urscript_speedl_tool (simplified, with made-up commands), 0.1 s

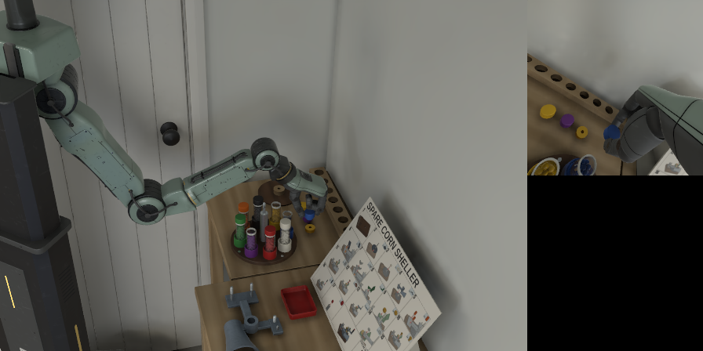R 144 1301 1609, 4 100 1, 99 -5 13, 12, tips 19 35 149, 20 79 150, 8 53 80, -14 50 72. Base. Camera 1415, 1 59 81, 100 -1 0

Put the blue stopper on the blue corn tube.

speedl(in_tool([0.052, -0.161, -0.090, 0.00, -0.03, -0.14]), a=5)
rq_move(255)
set_thumb([0.000, 0.000, 0.000])
set_index([0.000, 0.000, 0.000])
set_middle([0.000, 0.000, -0.013])
set_ring([0.000, 0.005, -0.013])
set_base([0.000, 0.000, 0.00])
